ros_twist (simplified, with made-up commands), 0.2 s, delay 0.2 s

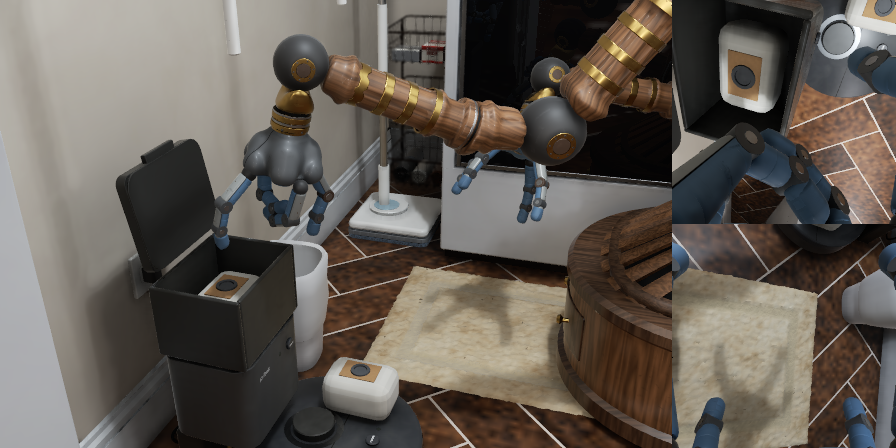R 455 26 380, 27 52 -81, 84 -54 -6, 195, tips 0 -110 179, 109 0 179, 0 109 179, -109 0 179. L 739 505 492, 22 7 -97, -55 -82 -19, 148, tips 0 83 179, -26 0 110, 0 -85 179, 14 0 140. Camera 239 1444 1013, 34 -83 -44, -93 -36 -4

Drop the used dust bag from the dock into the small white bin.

right_twist: {linear: {x: 0.000, y: 0.000, z: 0.000}, angular: {x: 0.00, y: 0.00, z: 0.00}}
right_gripper: {position: 0.195}
right_thumb: {thumb_x: 0.000, thumb_y: 0.000, thumb_z: 0.000}
right_index: {index_x: 0.000, index_y: 0.000, index_z: 0.000}
right_middle: {middle_x: 0.000, middle_y: 0.000, middle_z: 0.000}
right_ring: {ring_x: 0.000, ring_y: 0.000, ring_z: 0.000}
left_twist: {linear: {x: 0.076, y: 0.013, z: 0.021}, angular: {x: -0.13, y: 0.15, z: 0.05}}
left_gripper: {position: 0.147}
left_thumb: {thumb_x: 0.000, thumb_y: 0.000, thumb_z: 0.000}
left_index: {index_x: 0.000, index_y: 0.000, index_z: 0.000}
left_middle: {middle_x: 0.000, middle_y: 0.000, middle_z: 0.000}
left_ring: {ring_x: 0.000, ring_y: 0.000, ring_z: 0.000}
